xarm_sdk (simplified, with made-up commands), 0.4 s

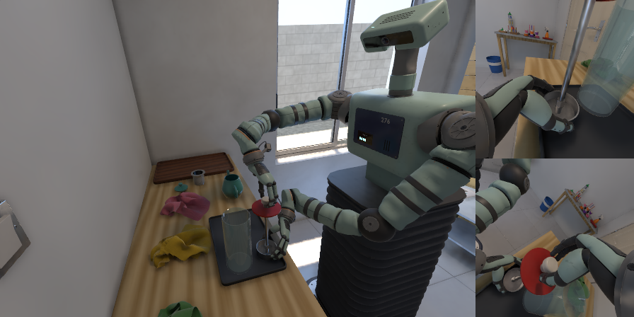R 495 47 219, 0 0 -100, -17 98 0, 38, tips 13 14 105, 18 64 105, 3 64 105. L 493 46 25, 81 9 -58, 10 -99 0, 63, tips 13 -3 105, 17 -78 105, 3 -79 105. Base. Camera 690 562 592, -20 -90 -39, -97 24 -6
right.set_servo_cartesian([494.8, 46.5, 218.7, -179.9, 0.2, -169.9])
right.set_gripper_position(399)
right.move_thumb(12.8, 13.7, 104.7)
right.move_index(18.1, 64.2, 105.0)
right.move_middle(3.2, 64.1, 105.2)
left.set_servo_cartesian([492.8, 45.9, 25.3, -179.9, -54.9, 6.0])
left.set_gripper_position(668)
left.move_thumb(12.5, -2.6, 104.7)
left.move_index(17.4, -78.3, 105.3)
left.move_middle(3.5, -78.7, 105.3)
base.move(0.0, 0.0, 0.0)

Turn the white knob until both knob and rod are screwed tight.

right.set_servo_cartesian([493.7, 47.6, 219.1, -180.0, 0.4, -128.8])
right.set_gripper_position(402)
right.move_thumb(13.0, 13.5, 104.7)
right.move_index(18.1, 64.3, 105.0)
right.move_middle(3.2, 64.2, 105.2)
left.set_servo_cartesian([492.8, 46.6, 25.4, -179.9, -54.9, 6.0])
left.set_gripper_position(513)
left.move_thumb(13.7, -27.3, 102.5)
left.move_index(16.8, -65.5, 105.7)
left.move_middle(3.4, -68.2, 104.2)
base.move(0.0, 0.1, 0.0)
